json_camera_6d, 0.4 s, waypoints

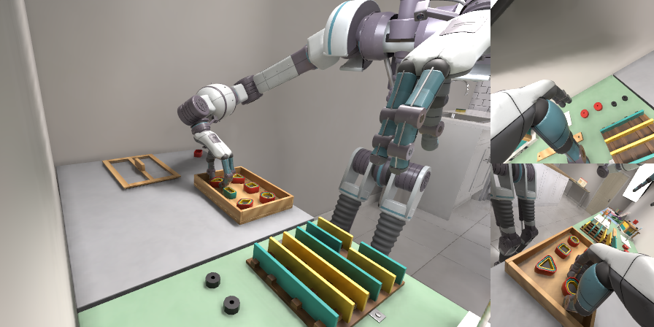R -93 54 944, -6 94 34, 73 28 -63, 38, tips 20 28 153, 34 86 154, 9 87 154. L 221 -23 357, -7 94 34, 77 -16 61, 119, tips 22 14 152, 30 -130 154, 6 -130 154. Base. Camera 416, 7 -94 -34
{"right": {"position": [-0.093, 0.054, 0.944], "rotation": [0.682, -0.210, 0.700, 0.728, 0.277, -0.627], "gripper": 0.038, "thumb": [0.020, 0.028, 0.153], "index": [0.034, 0.086, 0.154], "middle": [0.009, 0.087, 0.154]}, "left": {"position": [0.221, -0.023, 0.357], "rotation": [-0.628, -0.308, 0.715, 0.775, -0.161, 0.611], "gripper": 0.119, "thumb": [0.022, 0.014, 0.152], "index": [0.030, -0.130, 0.154], "middle": [0.006, -0.130, 0.154]}, "base": [0.000, 0.000, 0.000]}

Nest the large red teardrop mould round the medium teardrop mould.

{"right": {"position": [-0.094, 0.057, 0.944], "rotation": [0.683, -0.208, 0.700, 0.728, 0.278, -0.627], "gripper": 0.023, "thumb": [0.021, 0.030, 0.153], "index": [0.034, 0.085, 0.154], "middle": [0.009, 0.086, 0.155]}, "left": {"position": [0.221, -0.024, 0.357], "rotation": [-0.628, -0.308, 0.715, 0.775, -0.161, 0.611], "gripper": 0.119, "thumb": [0.022, 0.014, 0.152], "index": [0.030, -0.130, 0.154], "middle": [0.006, -0.130, 0.154]}, "base": [0.000, 0.000, 0.000]}
